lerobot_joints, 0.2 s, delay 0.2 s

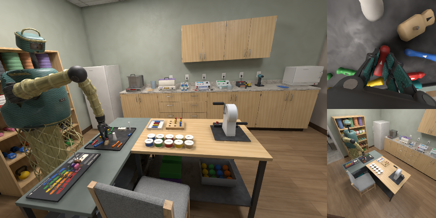R joints 106 -2 32 116 78 31 -35, 505 52 16, 0 0 -100, -49 -87 0, 21. Torso joints 760. Base. Camera 1313 -1060 712, -16 93 -33, 99 15 -6
{"j1.pos": 106.1, "j2.pos": -2.3, "j3.pos": 32.5, "j4.pos": 115.8, "j5.pos": 77.8, "j6.pos": 31.3, "j7.pos": -34.7, "grip.pos": 19, "t1.pos": 759.8, "forward.pos": 0.0, "left.pos": 0.0, "turn_left.pos": 0.0}

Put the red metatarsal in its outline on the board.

{"j1.pos": 108.9, "j2.pos": -1.8, "j3.pos": 33.6, "j4.pos": 117.6, "j5.pos": 80.5, "j6.pos": 31.5, "j7.pos": -36.3, "grip.pos": 9, "t1.pos": 759.8, "forward.pos": 0.1, "left.pos": 0.0, "turn_left.pos": 0.0}
